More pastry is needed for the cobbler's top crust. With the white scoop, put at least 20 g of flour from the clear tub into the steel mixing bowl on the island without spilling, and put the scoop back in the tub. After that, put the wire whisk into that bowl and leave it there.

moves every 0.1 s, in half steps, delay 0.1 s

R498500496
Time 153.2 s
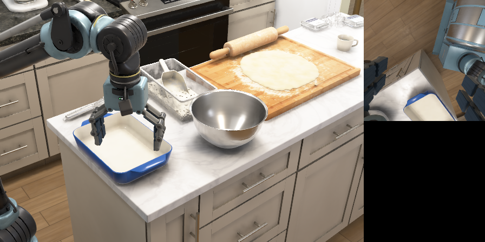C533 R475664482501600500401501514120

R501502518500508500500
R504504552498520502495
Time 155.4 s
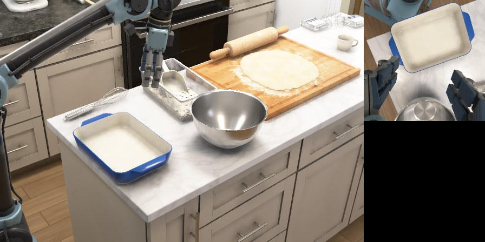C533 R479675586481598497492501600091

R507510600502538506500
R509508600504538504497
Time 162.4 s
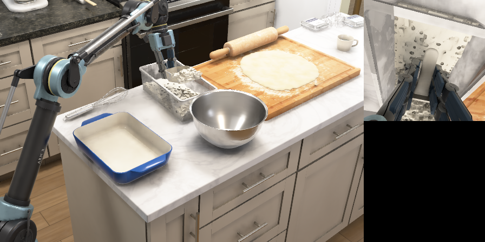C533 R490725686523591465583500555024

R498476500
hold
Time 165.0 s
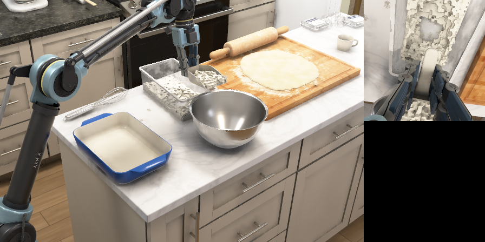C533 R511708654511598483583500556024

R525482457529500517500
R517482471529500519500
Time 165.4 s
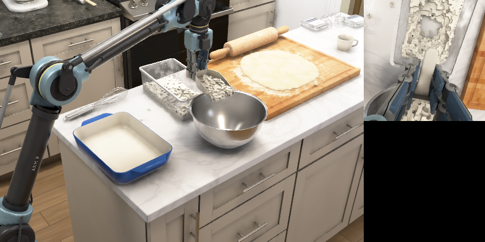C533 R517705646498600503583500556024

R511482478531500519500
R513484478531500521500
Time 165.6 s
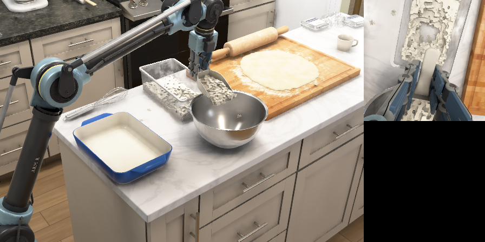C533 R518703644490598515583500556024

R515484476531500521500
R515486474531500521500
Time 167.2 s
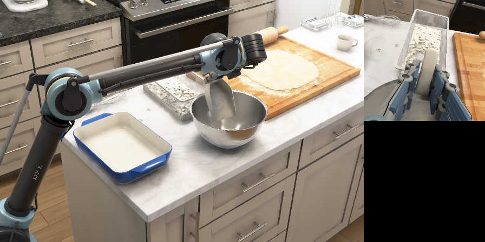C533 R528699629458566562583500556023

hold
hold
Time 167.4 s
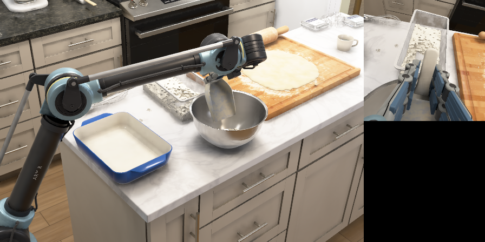C533 R528699629458566563583500556023

R492478510494500496500
R483456525486500492500
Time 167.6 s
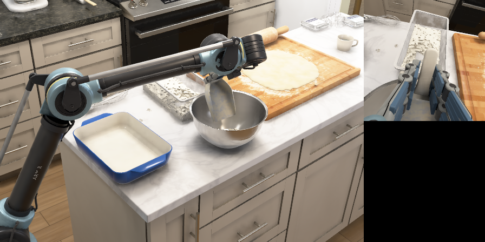C533 R528698629458566562583500556023

R471438541480500487500
R464432551475500483500
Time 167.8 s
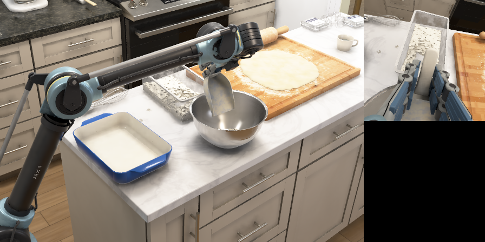C533 R525693633461572558583501556023

R452440566475500483500
R446458578477500483500
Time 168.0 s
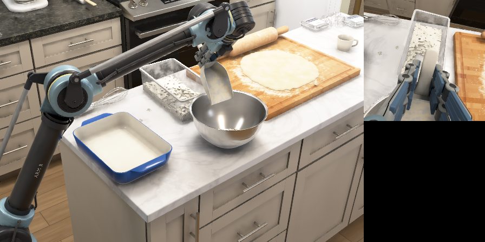C533 R521686639466579550583501556023

R443484586480500485500
R441506586484502489500
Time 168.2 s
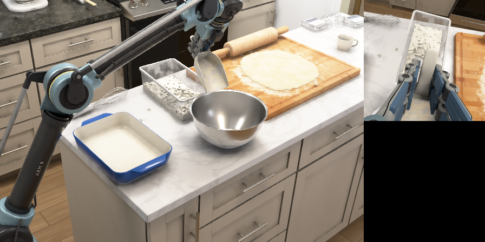C533 R515682648471585543583500556023

R441520586488502490500
R443524584488500490500
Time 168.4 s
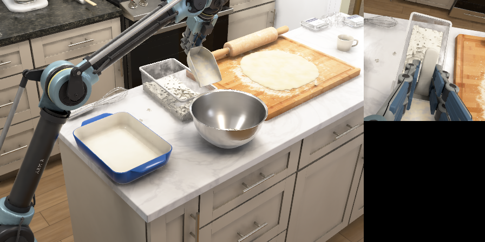C533 R509684657474589538583500555023

R445528584488500492500
R445532582488500492500
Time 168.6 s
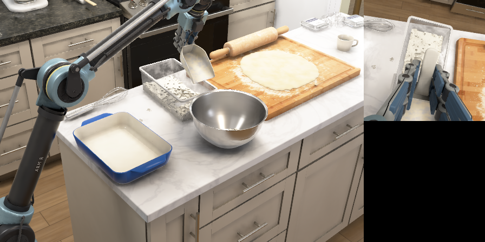C533 R502687667478592533583500556023

R448542576488500490500
R452554568486500490500
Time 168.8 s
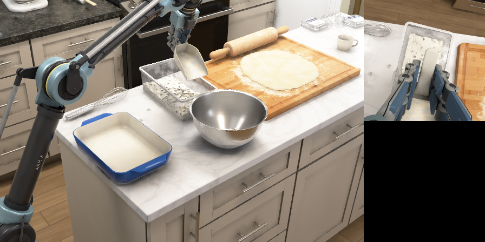C533 R496691676480594529583500555023

R464570551488500492500
R475582537488500492500
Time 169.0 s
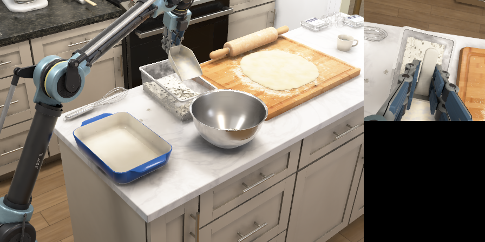C533 R491698683484596524583500555023

R487588520490500492500
R492592510490500494500
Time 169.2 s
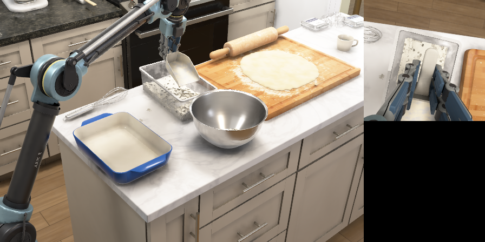C533 R489708686487597520583500555023

R496590502490500494500
R498586502490500494500
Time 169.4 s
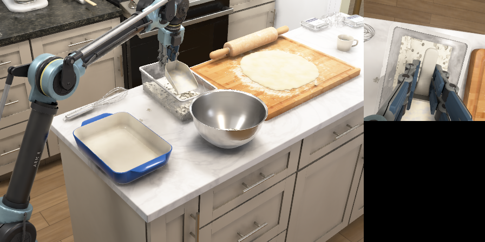C533 R488718687489598517583500555023

R498568500492500494500
R498550500494500496500
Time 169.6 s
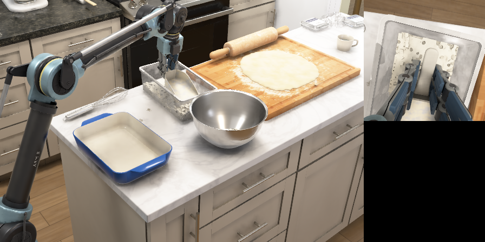C533 R488728688491599513583500555023

R498534500496500498500
R500528500496500498520
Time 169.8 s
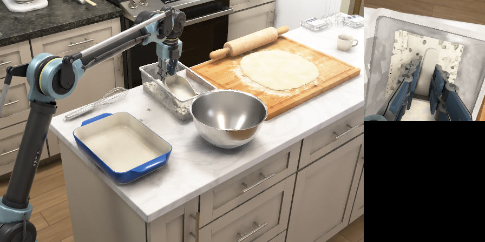C533 R488733688492599512583500555023

R500514498
R500502498
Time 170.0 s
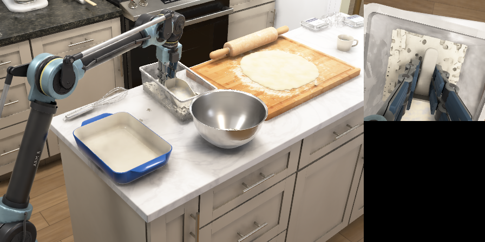C533 R488736688493599510583500555028

hold
hold
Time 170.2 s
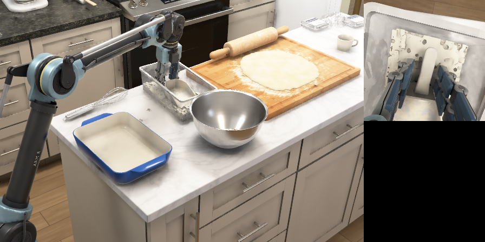C533 R488736688493599510583500555044

hold
hold
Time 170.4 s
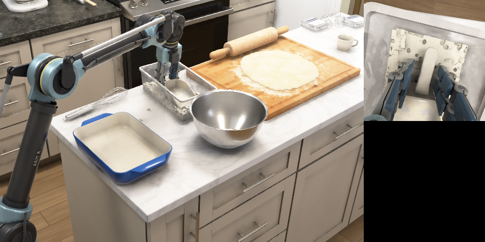C533 R488736688493599510583500555044

hold
hold
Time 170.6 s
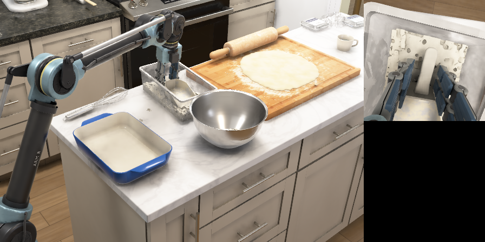C533 R488736688493599510583500555044

hold
R500472498498498498500
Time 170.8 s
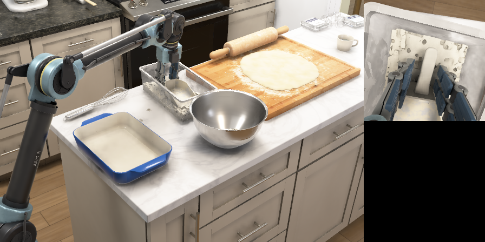C533 R488736688493599510583500555044

R500444498498494498500
R500416496496492498500
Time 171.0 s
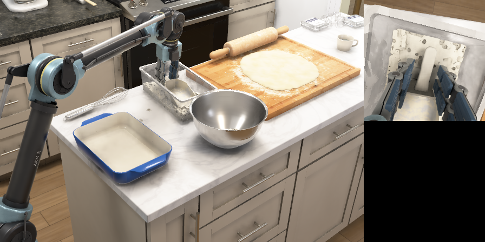C533 R488732688494599509583500556044

R498402496496490496500
R484398489496484496500
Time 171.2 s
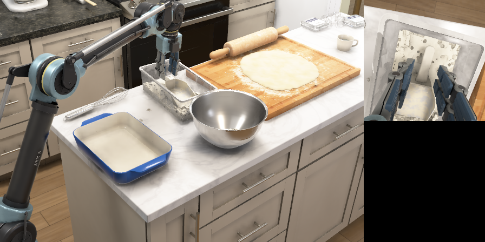C533 R488723688494600507581501559044

R469406481496478496503
R453432471496470496500
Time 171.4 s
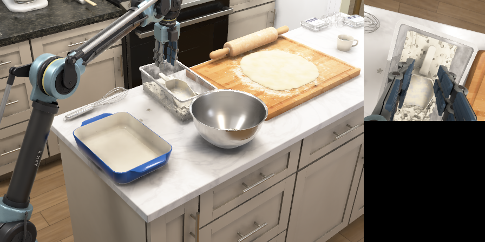C533 R486712687495600506577500564044

R439462464498464496503
R431484458500462498500
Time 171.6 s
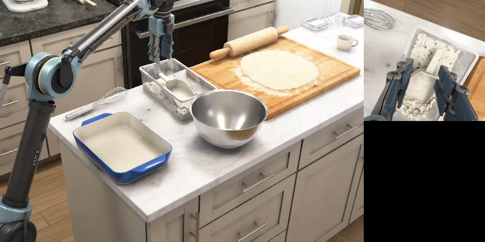C533 R481706683496600504569500573049

R429494458500462500500
R429498460498464500500
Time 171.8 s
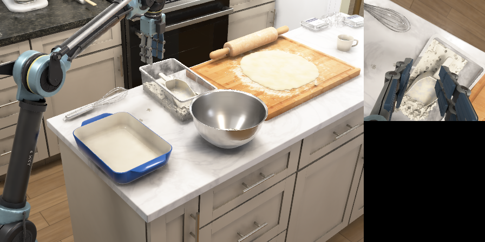C533 R473706679496600503558499582049

R429498458498464500504
R429498458498462500500
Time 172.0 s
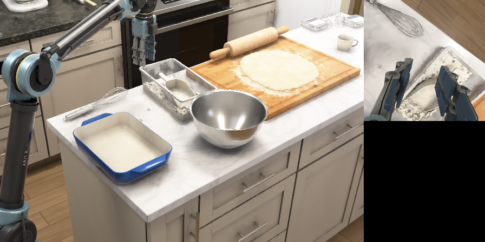C533 R465706675496600502546500589052

R431498458498462498500
R429498460500462498500
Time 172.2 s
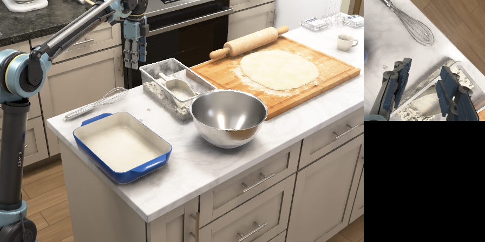C533 R458706670497600501533500594053

R429498458500464500504
R431498458500464500500
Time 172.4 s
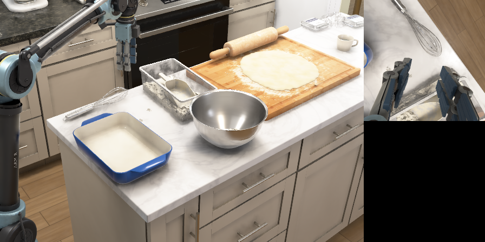C533 R450706666498600501519499598056

R431500460498462500500
R429498458498462500500
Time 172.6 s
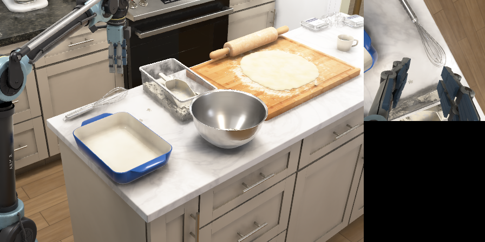C533 R443706662498600501506500600057

R429500460500464500504
R429500458500464500500
